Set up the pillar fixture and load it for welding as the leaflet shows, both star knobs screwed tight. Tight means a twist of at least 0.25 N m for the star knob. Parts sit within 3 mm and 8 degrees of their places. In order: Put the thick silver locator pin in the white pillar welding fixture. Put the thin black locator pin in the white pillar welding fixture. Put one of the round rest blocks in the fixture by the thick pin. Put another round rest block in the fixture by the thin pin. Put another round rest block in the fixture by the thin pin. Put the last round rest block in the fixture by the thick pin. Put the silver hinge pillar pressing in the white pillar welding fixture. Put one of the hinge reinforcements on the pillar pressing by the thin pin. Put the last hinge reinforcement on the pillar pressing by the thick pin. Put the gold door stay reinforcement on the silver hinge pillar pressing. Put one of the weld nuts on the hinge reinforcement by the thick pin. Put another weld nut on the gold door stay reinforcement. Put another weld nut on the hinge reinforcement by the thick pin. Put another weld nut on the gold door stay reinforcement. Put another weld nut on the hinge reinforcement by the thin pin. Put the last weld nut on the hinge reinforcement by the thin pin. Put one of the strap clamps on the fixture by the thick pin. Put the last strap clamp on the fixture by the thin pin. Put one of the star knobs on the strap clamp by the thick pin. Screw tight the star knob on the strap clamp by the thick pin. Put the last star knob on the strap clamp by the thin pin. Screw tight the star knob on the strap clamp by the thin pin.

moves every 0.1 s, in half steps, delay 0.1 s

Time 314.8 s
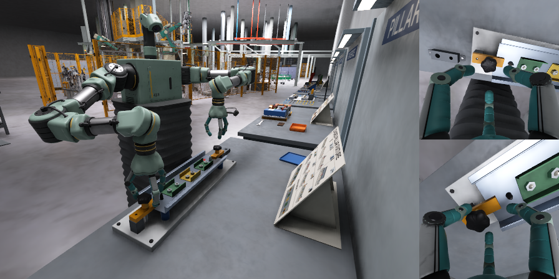C519 R456591391500600500600500509072t500455646i538522646m462522646e386535399 L511574496500600500521500402060t500537646i533481646m466481646e552504551

R558496525500450500500t500501500
R554496500498448498500t500504500
R540496477498448498500t500505500
R522496454496448498500
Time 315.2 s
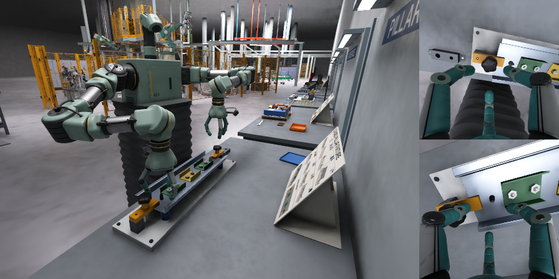C519 R465591394500600500593500536070t500459646i538522646m462522646e395535398 L511574496500600500521500402060t500537646i533481646m466481646e552504551

R490500453500448500500
R463500457500448498500t500496501
R438498473500448498500t500495501
R424498494500448500500t500493501
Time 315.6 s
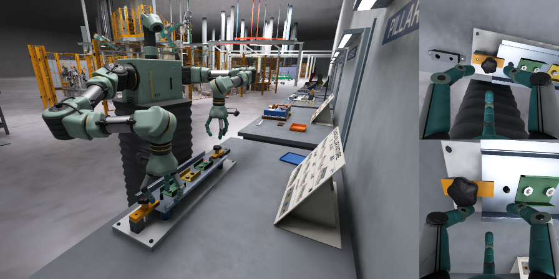C519 R462591387501600500576500565069t500460646i538522646m462522646e392532397 L511574496500600500521500402060t500537646i533481646m466481646e552504551

R420498518500450500500t500493501
R424500542500450502500t500494500
R441498561500450500500
R464498571500450500500t500501500
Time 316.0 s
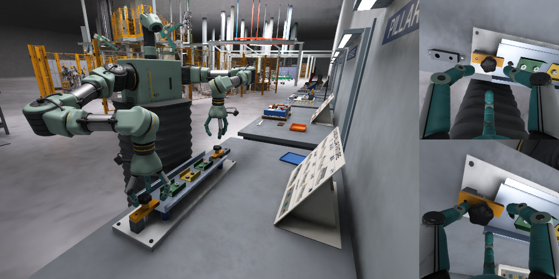C519 R450591393500600499555500584074t500452647i538522646m462522646e380529397 L511574496500600500520500402060t500537646i533481646m466481646e552504551

R490496569502450500500t500503500
R511498561502452500500
R531498545502450500500t500506499
R544498524500448500500t500506499
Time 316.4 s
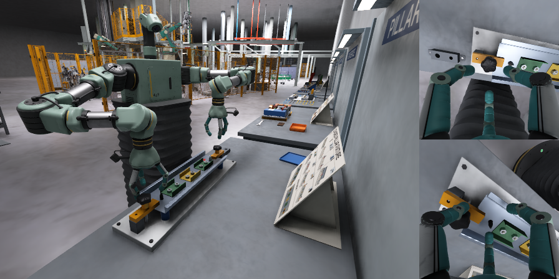C519 R450591402500600501530500595071t500457646i538522646m462522646e379528398 L511574496500600500520500402060t500537646i533481646m466481646e552504551

R549496494498446498500t500505499
R539498467498448498500
R516498449500448500500t500496501
R491498439500450500500t500494501
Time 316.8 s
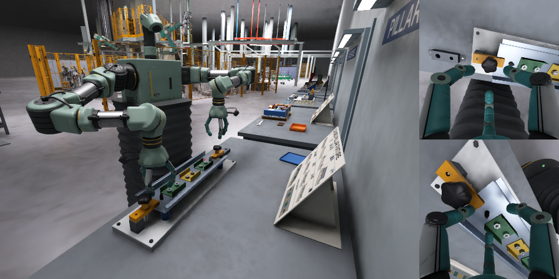C519 R456591400500600500504500600067t500462645i538522646m462522646e386528396 L512574496500600500521500402060t500537646i533481646m466481646e552504552

R465498439500450500500t500492502
R440498447500450498500t500492501
R425498464500450500500
R417498485500452500500t500497500
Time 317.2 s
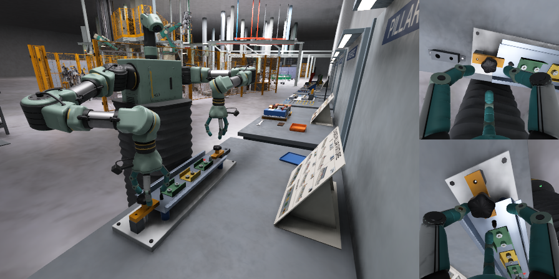C519 R448591390500600500472500596074t500452647i538522646m462522646e379524396 L511574496500600500521500402060t500537646i533481646m466481646e552504551

R421498510500452500500t500501500
R435496531500452500500
R456496545500450500500t500503500
R482496553500450500500t500504500
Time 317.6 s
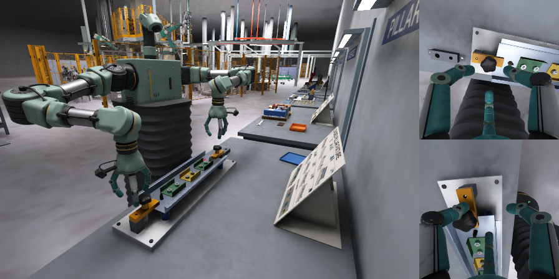C519 R437591394500600500447500585075t500451647i538522646m462522646e368521398 L511574496500600500521500402060t500537646i533481646m466481646e552504551

R498498546500456500500t500506500
R511496535t500506500
R513496517
Rt500499500
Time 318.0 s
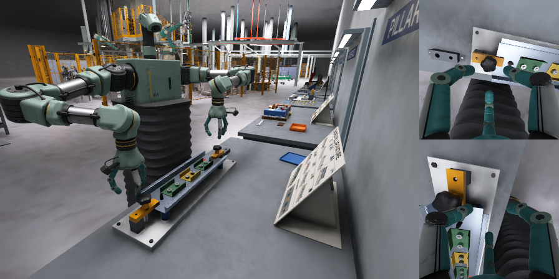C519 R437591399500600500434500576069t500460647i538522646m462522646e368520399 L511574496500600500521500402060t500537646i533481646m466481646e552504552

Rt500497500
Rt500496500
R504498500500496500500t500495500
R516498501500484500500t500494500
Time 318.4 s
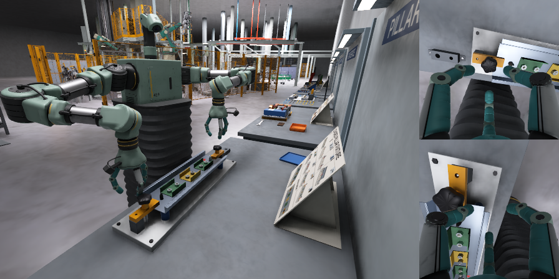C519 R437591399500600500434500575069t500460646i538522646m462522646e368520399 L511574496500600500521500402060t500537646i533481646m466481646e552504551

R532498503500470500500t500494500
R547498490500456500500t500493501
R552498472498452500500t500491501
R542498445498450500500t500490501
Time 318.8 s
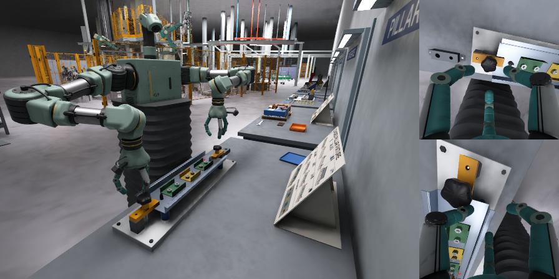C519 R443591399500600501420500559069t500460646i538522646m462522646e373521397 L511574496500600500521500402060t500537646i533481646m466481646e552504551

R526498428498452500500t500490501
R500496420500452500500
R476496424500452500500
R455496440500450498500t500503500
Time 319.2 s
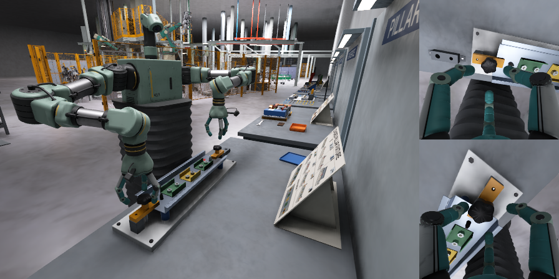C519 R445592386500600501406499535075t500450647i538522646m462522646e376520396 L511574495500600500521500402060t500537646i533481646m466481646e552504551

R441496457498450498500t500505500
R439496481498450500500
R444496502498450500500t500506499
R456498525500450500500t500507499
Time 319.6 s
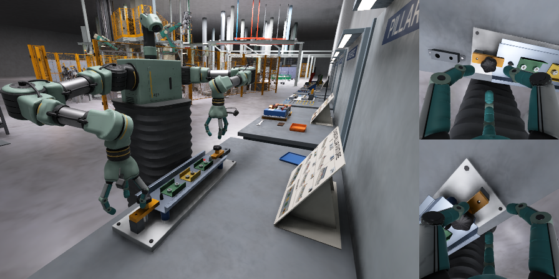C519 R435592380500600500400500504073t500454647i538522646m462522646e369517398 L511574495500600500521500402060t500537646i533481646m466481646e552504552

R475498542502448500500t500507499
R502496552500446500500
R528496546500446500500
R552496528500448500500t500496501e551500484
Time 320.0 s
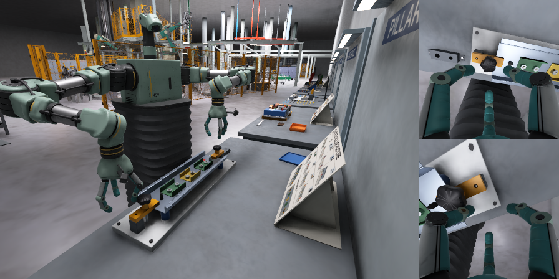C519 R433591386500600500402500479067t500463645i538522646m462522646e365516399 L511574496500600500520500402060t500537646i533481646m466481646e552504552

R567498509500448502500t500494501e566504481
R572498482500448500500t500492501e578504480
R568498457498450500500t500491501
R553498434498452500500t500493501
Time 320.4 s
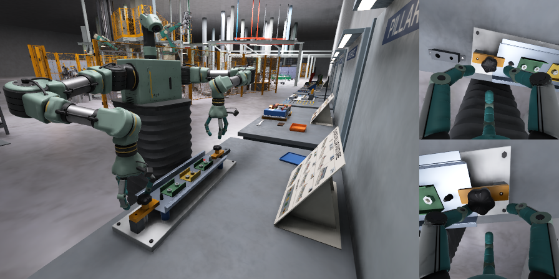C519 R444592385500600501413500451073t500454647i538522646m462522646e376517396 L511574496500600500521500402060t500537646i533481646m466481646e552504551

R532498426498452500500
R506496430498450500500
R483496438498450498500t500503500
R465496457498450498500
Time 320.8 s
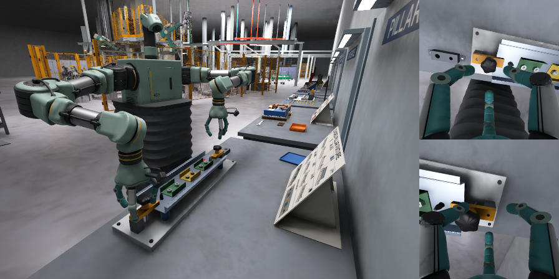C519 R447592373500600501430500428075t500450647i538522646m462522646e381516395 L511574496500600500521500402060t500537646i533481646m466481646e552504551

R456496476500450500500t500506499
R453498506500450502500t500507499
R459498533502448502500
R480498553500446500500
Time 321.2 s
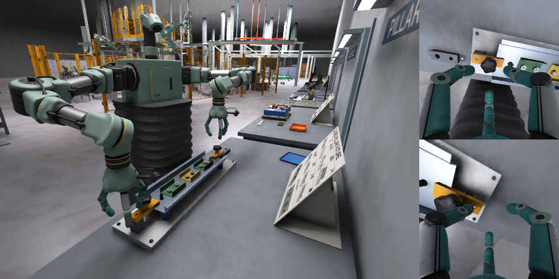C519 R440592371500600500455500411068t500462646i538522646m462522646e376514395 L511574495500600500521500402060t500537646i533481646m466481646e552504551

R505498561500446500500t500495501
R535498559500448500500t500494501
R556498553500452500500t500493501
R561498545500466500500t500494501
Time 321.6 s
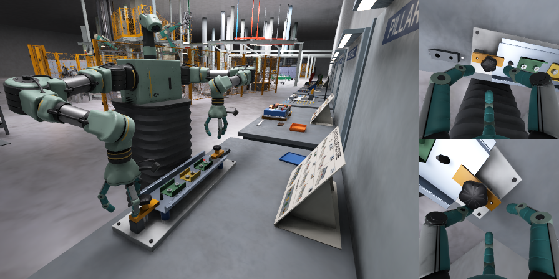C519 R442592379500600501480500402070t500458646i538522646m462522646e377514395 L511574496500600500521500402060t500537646i533481646m467481646e552504552

R555496539t500495501
R533496533
R516496527500498500500t500501500
R503496518t500502499
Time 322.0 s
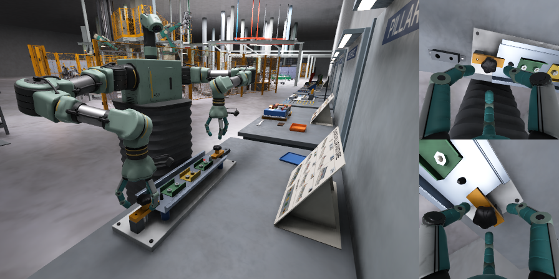C519 R450592384500600500488500401073t500454647i538522646m462522646e382515395 L511574496500600500521500402060t500537646i533481646m467481646e552504551

R499496512
Rt500501500
Rt500501500
hold
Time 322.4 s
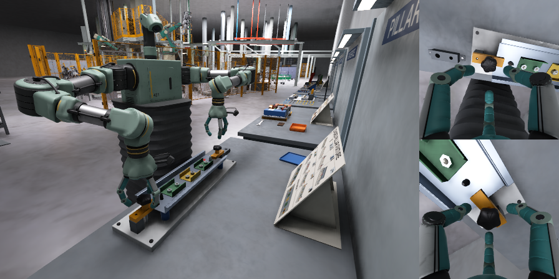C519 R450592385500600500488500401072t500456647i538522646m462522646e382515395 L511574496500600500521500402060t500537646i533481646m466481646e552504551

hold
R500496504498502500500t500505500i496497500m504498500
R500496504498504500500
R500496504500506500500t500505500i496498500m504498500
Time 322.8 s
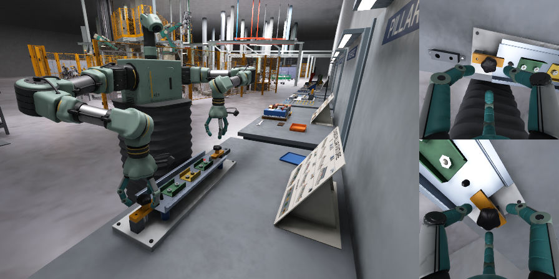C519 R450592385500600500487500401064t500460647i535520647m465520646e382515395 L511574496500600500521500402060t500537646i533481646m466481646e552504551

R500496502500508500500t500505500i496498500m504498500
R500498502500508500500t500505500i496498500m504498500
R500498502500508500500t500505500i496498500m504497500
R500498504500506500500t500505500i496498500m504497500
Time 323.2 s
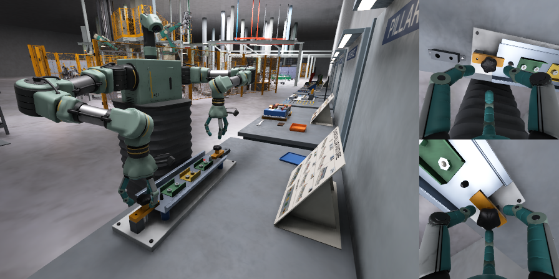C519 R450592385500600500483500401055t500465647i531518647m469518646e382515395 L511574496500600500521500402060t500537646i533481646m466481646e552504551

R500496504500508500500t500505500i496498500m504498500
Rt500505500i496498500m504498500
R500496502500508500500t500505500i496498500m504498500
Rt500505500i496497500m504498500
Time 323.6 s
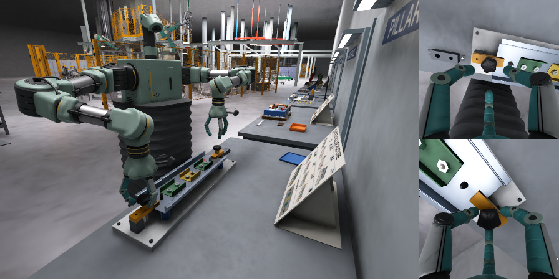C519 R450592385500600500480500402044t500471647i526516646m474515646e382515395 L511574496500600500521500402060t500537646i533481646m466481646e552504551

R500496502500512500500t500500499i496497500m504498500
R500496502498536500500t500499500i496497500m504498500
R498498502498566500500t500502500i499499500m501499500
R498498504498590500500t500513496i488494495m511493495
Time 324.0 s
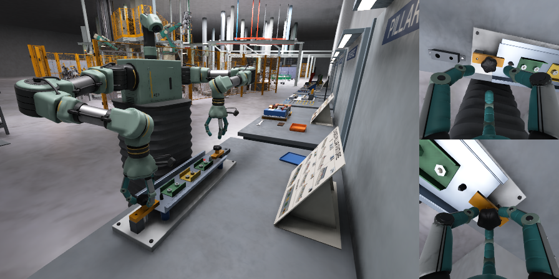C519 R450592385500600500457500410040t500471647i524513647m476515647e382516395 L511574496500600500521500402060t500537646i533481646m467481646e552504551

R500498504500600500500t500522491i477488488m522485488
R500496504500602500500t500527487i471484482m528481482
R500496502500602500500t500525488
R500496504500602502500i472485483m527480482
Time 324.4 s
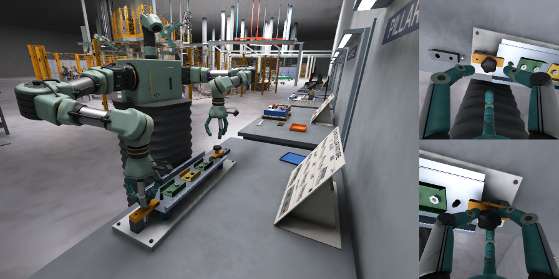C519 R450592385500600500419500441036t500474646i522512646m478515646e381518395 L511574496500600500521500402060t500537646i533481646m466481646e552504551

R500494504500602502500t500519492i478489489m520483488
R500494504500602502500t500517493i480490491m518484490
R500494504500600500500i480491490m518483490
R500496504498602500500t500520491i477489488m520481487
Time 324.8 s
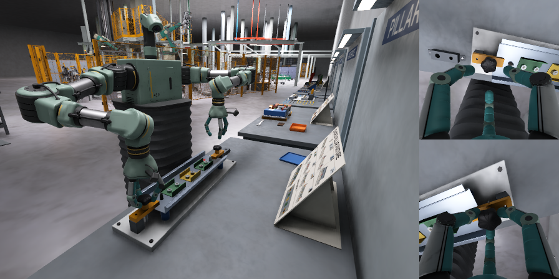C519 R450592385499600501400499495036t500474646i523512646m478515646e381520395 L511574496500600500521500402060t500537646i533481646m466481646e552504551

R500496502498602500500t500522490i473488485m523479485
R500496502500602502500t500525488i470487483m525477482
R500494502500600502500i469489483m523476483
R500494500500582500500m522475483
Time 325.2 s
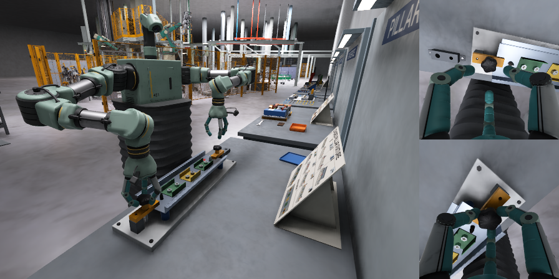C519 R450592386499600501416499554036t500474646i525508646m482518645e381522396 L511574496500600500521500402060t500537646i533481646m466481646e552504552

R500498502500496500500i467492482m520472483
Ri466494483m518470483
R498496502500464500500i465495483m518469483
R500496504
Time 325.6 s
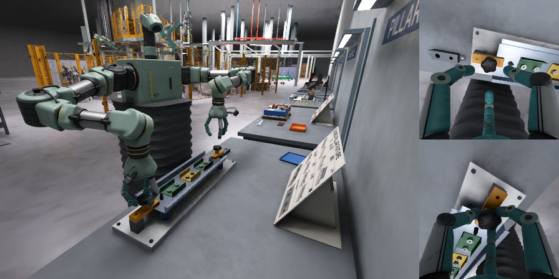C519 R450592385500600501412499547036t500474646i522510646m479516646e381522396 L511574496500600500521500402060t500537646i533481646m466481646e552504551

hold
Rt500522490i473489485m524475483
Rt500510496i487496495m510487494
Rt500499500i500501500m500500501
Rt500499500i501501500m498501500
Rt500498500i502502500m497501500
Rt500497500i502502500m496501500
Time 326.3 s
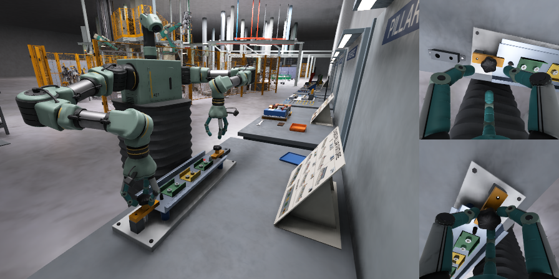C519 R450592385500600501412499547040t500472646i525511646m477518646e381522396 L511574496500600500521500402060t500537646i533481646m466481646e552504552

Rt500490500i508507500m491503500
Rt500487500i513511500m488504500
Ri510508500m490503500
hold
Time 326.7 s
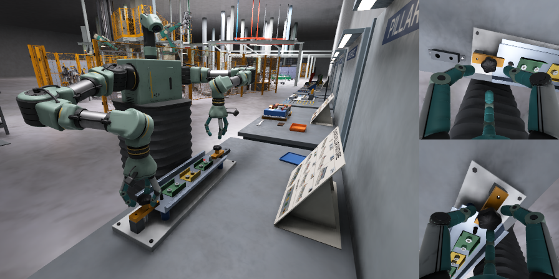C519 R450592386499600501412499548063t500460646i534519646m467521646e381522396 L511574496500600500521500402060t500537646i533481646m466481646e552504551

Rt500498500
Rm498500500
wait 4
R500494504
R500480504
R500458504
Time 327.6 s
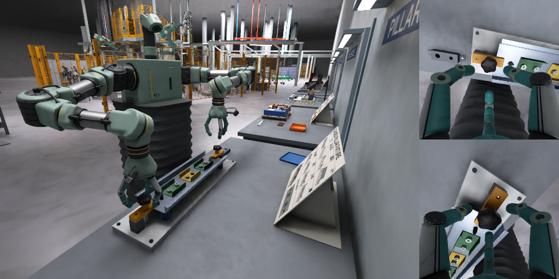C519 R450592386499600501412499548070t500457646i537521646m463521646e381522396 L511574496500600500521500402060t500537646i533481646m466481646e552504551

R491430509
R480406522
R458388545
R438376567
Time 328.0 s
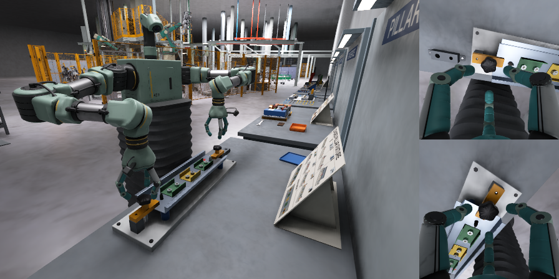C519 R448581387500600501412499548070t500457646i538521646m463521646e377516396 L511574496500600500521500402060t500537646i533481646m466481646e552504551

R421374582
R415376587
R423406580
R439446563
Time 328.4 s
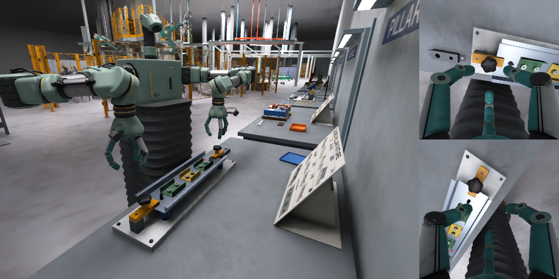C519 R434559401500600500412500548070t500457646i538521646m463521646e364508398 L511574496500600500521500402060t500537646i533481646m466481646e552504551

R461482541
hold
R493500509
hold
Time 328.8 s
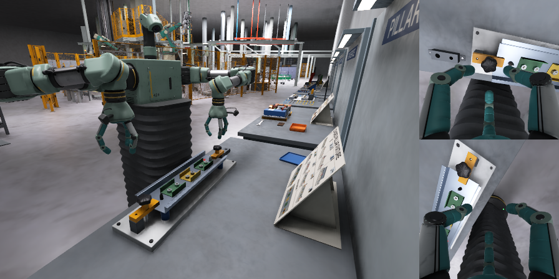C519 R429557406500600501412500548070t500457646i538521646m463521646e360507400 L511574496500600500521500402060t500537646i533481646m466481646e552504551

hold
hold
hold
hold
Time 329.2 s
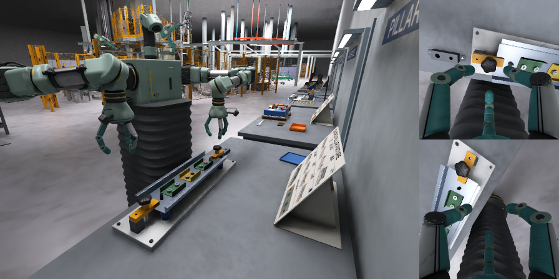C519 R429557406499600501412499548070t500457646i538521646m463521646e360507400 L511574496500600500521500402060t500537646i533481646m466481646e552504551

hold
hold
hold
hold
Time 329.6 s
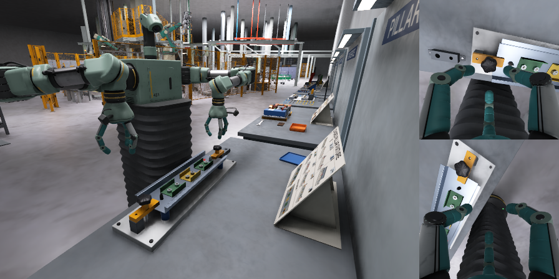C519 R429557406499600501412499548070t500457646i538521646m463521646e360507400 L511574496500600500521500402060t500537646i533481646m466481646e552504551

hold
hold
hold
hold
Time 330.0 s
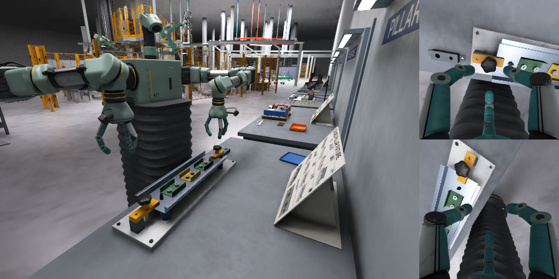C519 R429557406499600501412499548070t500457646i538521646m463521646e360507400 L511574496500600500521500402060t500537646i533481646m466481646e552504551

done
